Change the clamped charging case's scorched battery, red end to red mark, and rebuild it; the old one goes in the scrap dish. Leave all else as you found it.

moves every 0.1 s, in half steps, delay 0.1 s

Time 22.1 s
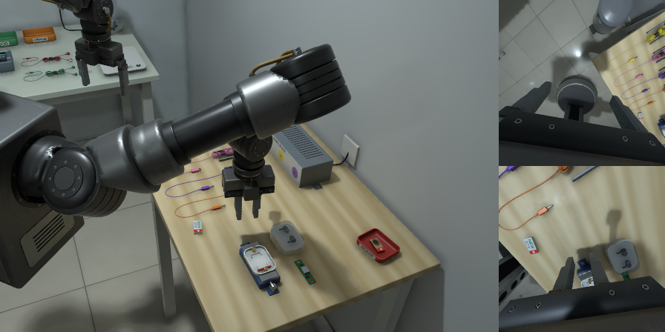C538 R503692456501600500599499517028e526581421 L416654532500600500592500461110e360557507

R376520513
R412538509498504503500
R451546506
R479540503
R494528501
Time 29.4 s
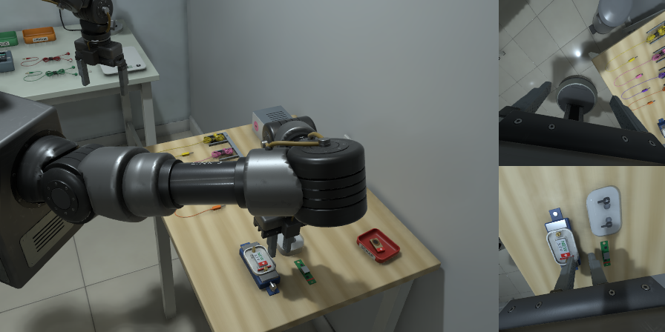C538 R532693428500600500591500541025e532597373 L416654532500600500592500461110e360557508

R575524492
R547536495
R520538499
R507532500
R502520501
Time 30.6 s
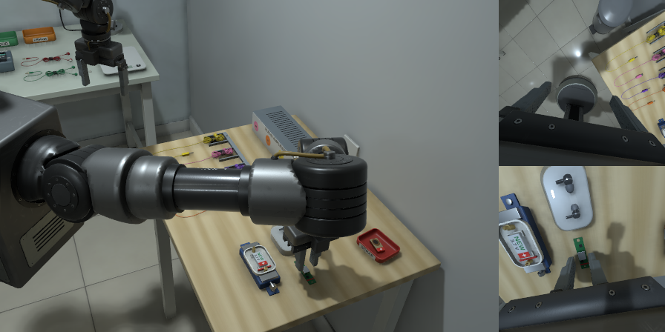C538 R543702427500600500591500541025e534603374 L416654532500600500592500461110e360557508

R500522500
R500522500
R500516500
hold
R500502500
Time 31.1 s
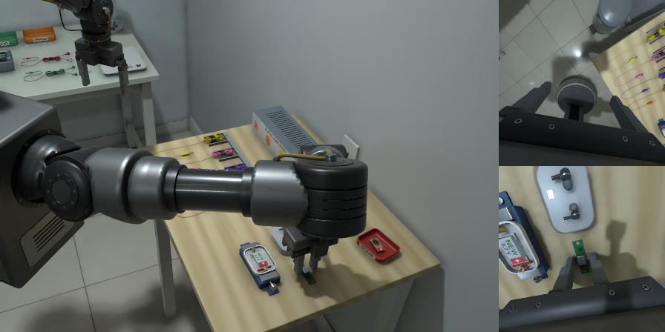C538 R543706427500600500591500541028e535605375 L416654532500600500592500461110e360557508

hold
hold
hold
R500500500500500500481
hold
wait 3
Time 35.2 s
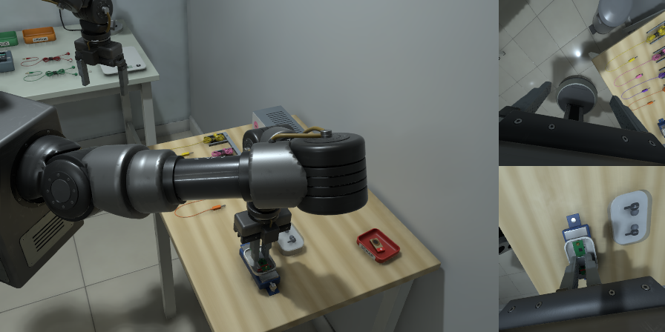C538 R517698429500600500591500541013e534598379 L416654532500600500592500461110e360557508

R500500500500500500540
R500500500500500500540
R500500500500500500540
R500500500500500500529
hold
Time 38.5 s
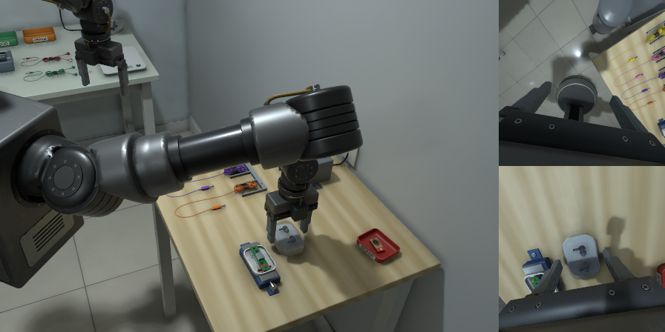C538 R534704449500600500591500541076e535594402 L416654532500600500592500461110e360557508

R499510502
hold
hold
hold
R500500500500500500470
hold
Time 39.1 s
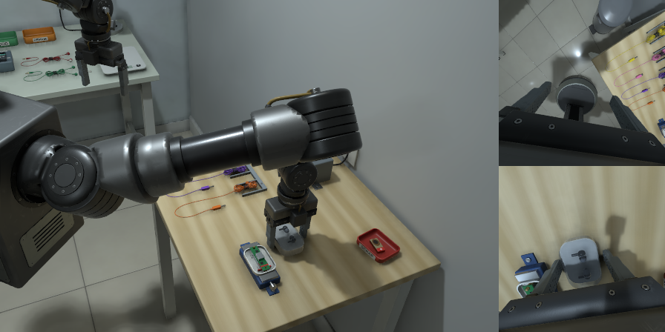C538 R534706449500600500591500541076e535595403 L416654532500600500592500461110e360557508

R498500499
hold
hold
hold
R500492500
R500478500
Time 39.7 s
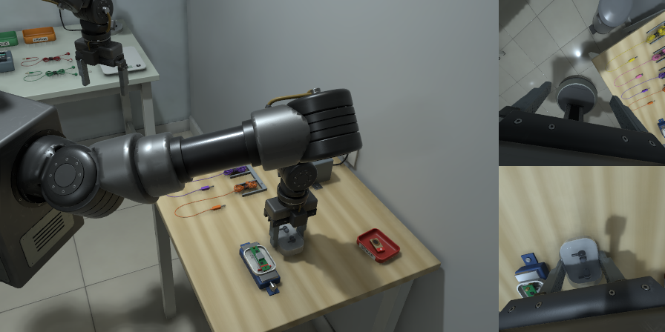C538 R534706449500600500591500541059e535595403 L416654532500600500592500461110e360557508

R496460495
R491444489
R476442472
R458450448
R441470430
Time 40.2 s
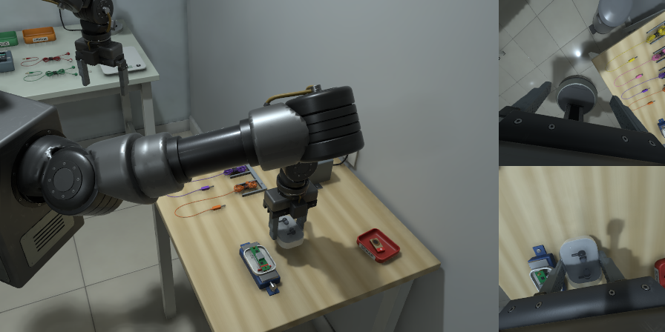C538 R531696445500600500591500541059e533590393 L416654532500600500592500461110e360557508

R437486422
R441500430
R455508446
R471512464
R485516483
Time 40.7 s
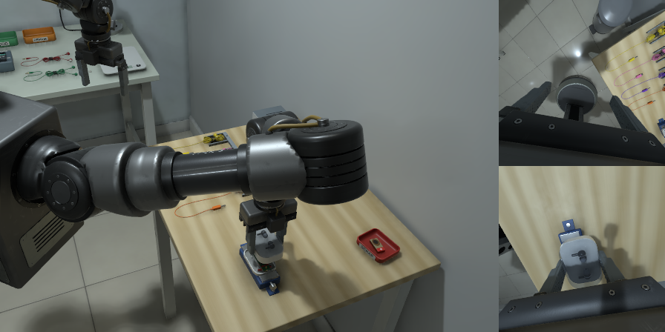C538 R518694430500600501591500541059e533596378 L416654532500600500592500461110e360557508

R494516494
R500512500
R502506501
hold
hold
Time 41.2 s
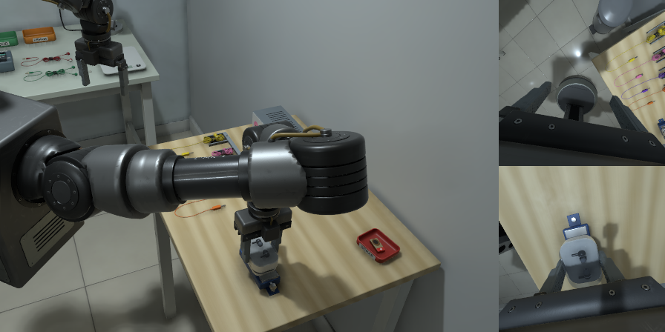C538 R517697429500600500591500541059e534597378 L416654532500600500592500461110e360557508

hold
R499502502
R499506502
R500510500
R500512500
R498514499
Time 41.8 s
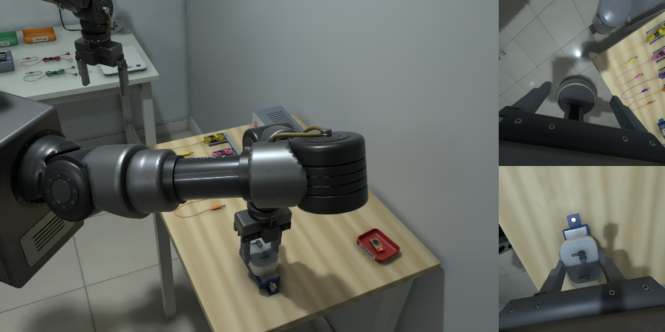C538 R517698429500600500591500541059e534598379 L416654532500600500592500461110e360557508

R500514500
R500516500
R500520500
hold
hold
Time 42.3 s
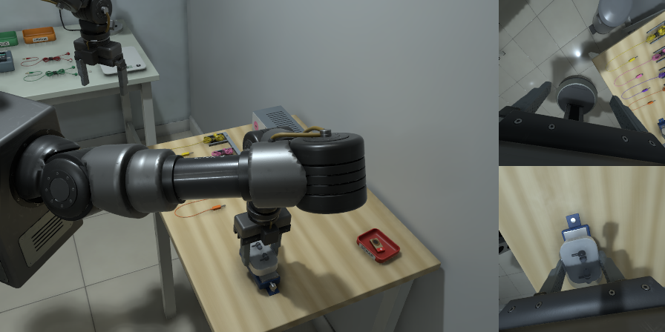C538 R517699429500600500591500541059e534598380 L415654532500600500592500461110e360557508

hold
R500508500
R498498499
hold
R498496499
hold
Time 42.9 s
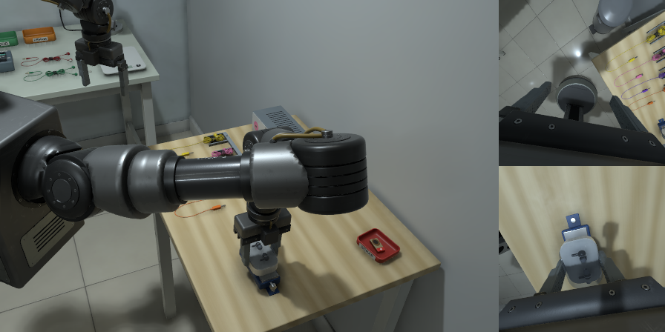C538 R517699429500600500591500541059e534598380 L416655532500600500592500461110e360557508

hold
hold
R500500500
hold
hold
hold
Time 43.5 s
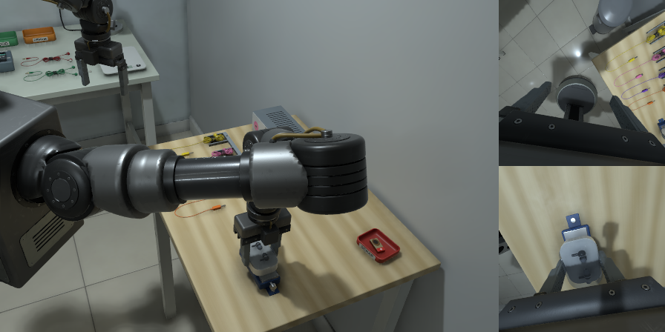C538 R517699429500600500591500541059e534598380 L416654532500600500592500461110e360557508

R498500499500500500521
hold
hold
hold
R500494500
R500478500
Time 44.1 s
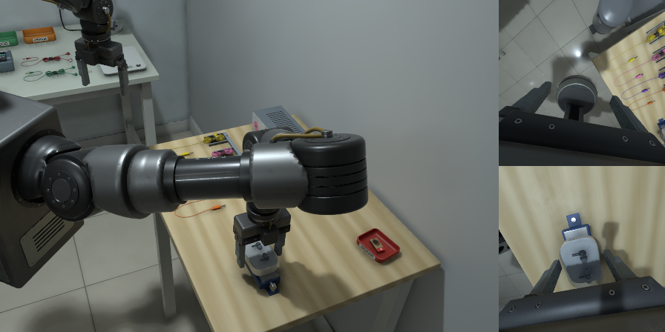C538 R517699429500600500591500541080e534598379 L416654532500600500592500461110e360557508

R500458500
R500434500
R499414502
R497398501
R500400500e462416477
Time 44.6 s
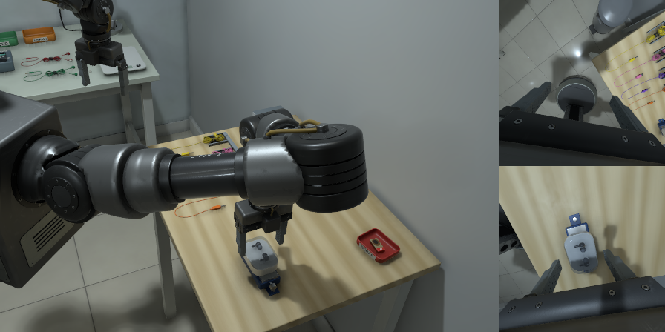C538 R517685429500600500591500541080e530589375 L416654532500600500592500461110e360557508

R498422499e462422489
R500448500e471444493
R500476500e487476498
hold
hold
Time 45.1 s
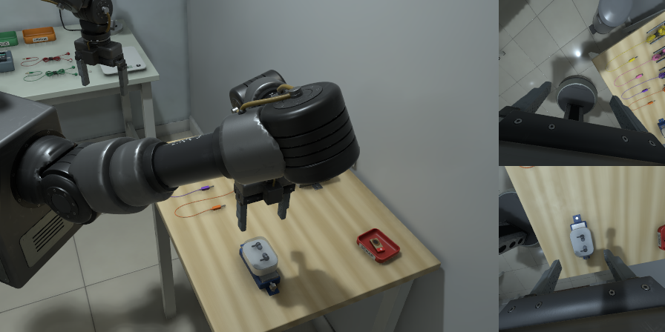C538 R517671429500600500591500541080e525577373 L416654532500600500592500461110e360557508

hold
hold
hold
hold
hold
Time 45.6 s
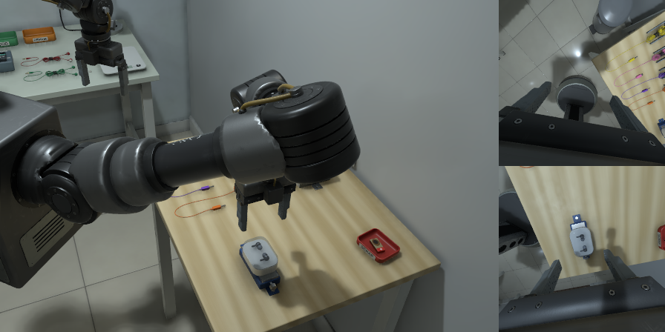C538 R517671429500600500591500541080e525578373 L416654532500600500592500461110e360557508

hold
hold
hold
hold
hold
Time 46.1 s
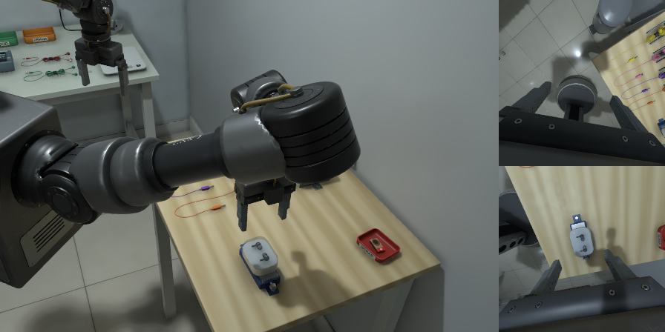C538 R517671429500600500591500541080e525578373 L416654532500600500592500461110e360557508

hold
hold
hold
hold
hold
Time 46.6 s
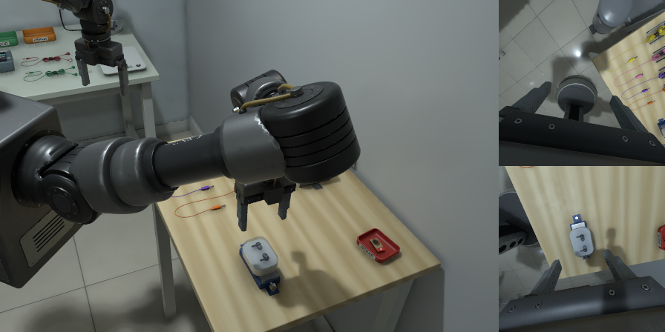C538 R517671429500600500591500541080e525578373 L416654532500600500592500461110e360557508

done
